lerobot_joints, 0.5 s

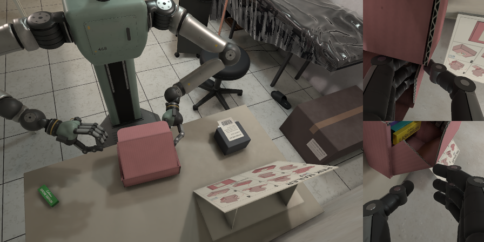R joints 84 85 -105 130 -5 8 43, 505 -163 173, 52 79 -32, -27 50 82, 27, tips 0 -23 145, 23 22 147, 0 21 146, -23 22 146. L joints 71 47 -130 126 70 -40 -42, 557 103 102, 92 -36 -14, 35 93 -9, 0, tips 0 8 144, 23 -5 146, 0 -7 146, -23 -9 146. Torso joints 656. Base. Camera 970 -94 898, -51 28 -81, 39 92 7
{"right_j1.pos": 84.4, "right_j2.pos": 85.0, "right_j3.pos": -105.4, "right_j4.pos": 130.2, "right_j5.pos": -5.2, "right_j6.pos": 8.1, "right_j7.pos": 42.6, "right_grip.pos": 21, "right_thumb_x.pos": 0.0, "right_thumb_y.pos": -23.2, "right_thumb_z.pos": 144.7, "right_index_x.pos": 23.0, "right_index_y.pos": 21.7, "right_index_z.pos": 146.7, "right_middle_x.pos": 0.0, "right_middle_y.pos": 21.2, "right_middle_z.pos": 146.3, "right_ring_x.pos": -23.0, "right_ring_y.pos": 21.9, "right_ring_z.pos": 146.3, "left_j1.pos": 71.2, "left_j2.pos": 46.8, "left_j3.pos": -130.3, "left_j4.pos": 126.2, "left_j5.pos": 70.1, "left_j6.pos": -40.4, "left_j7.pos": -41.9, "left_grip.pos": 0, "left_thumb_x.pos": 0.0, "left_thumb_y.pos": 7.5, "left_thumb_z.pos": 143.8, "left_index_x.pos": 23.0, "left_index_y.pos": -5.5, "left_index_z.pos": 145.5, "left_middle_x.pos": 0.0, "left_middle_y.pos": -7.2, "left_middle_z.pos": 146.5, "left_ring_x.pos": -23.0, "left_ring_y.pos": -9.3, "left_ring_z.pos": 145.5, "t1.pos": 656.4, "forward.pos": 0.0, "left.pos": 0.0, "turn_left.pos": 0.0}

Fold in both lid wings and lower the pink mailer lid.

{"right_j1.pos": 87.5, "right_j2.pos": 82.3, "right_j3.pos": -100.4, "right_j4.pos": 128.5, "right_j5.pos": -14.7, "right_j6.pos": 12.0, "right_j7.pos": 69.3, "right_grip.pos": 24, "right_thumb_x.pos": 0.0, "right_thumb_y.pos": -25.2, "right_thumb_z.pos": 144.7, "right_index_x.pos": 23.0, "right_index_y.pos": 22.9, "right_index_z.pos": 146.7, "right_middle_x.pos": 0.0, "right_middle_y.pos": 23.2, "right_middle_z.pos": 146.3, "right_ring_x.pos": -23.0, "right_ring_y.pos": 22.0, "right_ring_z.pos": 146.3, "left_j1.pos": 71.2, "left_j2.pos": 46.7, "left_j3.pos": -130.4, "left_j4.pos": 125.9, "left_j5.pos": 69.9, "left_j6.pos": -40.3, "left_j7.pos": -41.8, "left_grip.pos": 0, "left_thumb_x.pos": 0.0, "left_thumb_y.pos": -10.6, "left_thumb_z.pos": 134.7, "left_index_x.pos": 23.0, "left_index_y.pos": 8.6, "left_index_z.pos": 138.5, "left_middle_x.pos": 0.0, "left_middle_y.pos": 5.9, "left_middle_z.pos": 140.2, "left_ring_x.pos": -23.0, "left_ring_y.pos": 2.6, "left_ring_z.pos": 139.8, "t1.pos": 656.3, "forward.pos": 0.0, "left.pos": 0.0, "turn_left.pos": 0.0}
